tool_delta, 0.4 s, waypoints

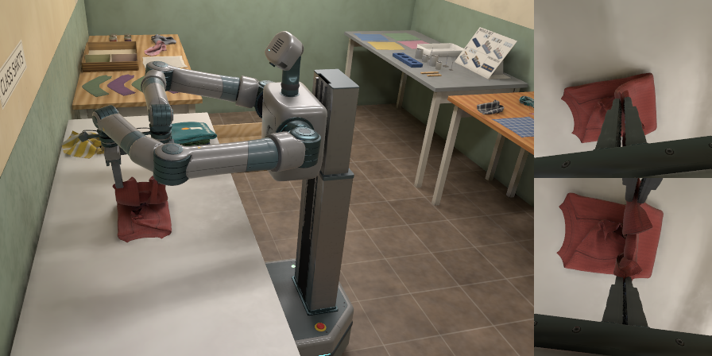R -343 880 1544, -8 99 10, -25 -12 96, 3. L -481 880 1507, 2 99 12, -26 -11 96, 7. Base. Camera 1805, 2 49 87, 100 -4 0

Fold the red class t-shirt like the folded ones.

R498455533487500501502 L503456534486500502499 B500500500
